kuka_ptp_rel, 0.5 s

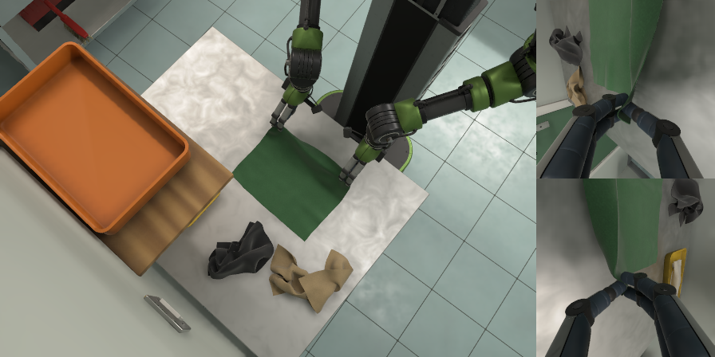R joints -36 -29 103 -1 -74 35, 312 -122 894, 65 0 -76, 76 2 65, 0, tips 0 -7 145, 12 2 147, -12 3 146. L joints -36 -29 103 -2 -75 34, 311 126 894, 65 1 -76, -76 4 -65, 0, tips 0 3 146, 12 -4 147, -12 -4 147. Torso joints 842. Base. Camera 729 210 2141, -21 -19 -96, -66 75 0

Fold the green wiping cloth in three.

R: PTP_REL {A1 -5.67, A2 -1.40, A3 -3.74, A4 0.93, A5 5.14, A6 6.56}
R: GRIP(0.1)
L: PTP_REL {A1 -5.20, A2 -1.57, A3 -3.65, A4 1.27, A5 5.56, A6 6.15}
